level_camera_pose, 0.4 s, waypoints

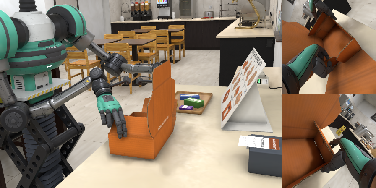R -102 416 961, 9 97 -21, 35 -23 -91, 88, tips 14 -4 125, 24 101 124, 6 97 125, -10 40 66, -21 39 60. L 53 452 1122, 16 97 -15, 34 9 94, 0, tips 19 -36 106, 20 -51 107, 7 -45 62, -10 -43 56, -22 -42 51. Base. Camera 495, -2 28 96, 100 5 0
R474604490509597479535477409088t500500500i500500500m500500500r500500500l500500500 L513613530516597485534509594000t500500500i500500500m500500500r500500500l500500500 B500500500

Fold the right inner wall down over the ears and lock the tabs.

R475604490510596476534473410073t504501500i502491502r500500499 L513615531515598485535509593000t501482490i504518485r500501500
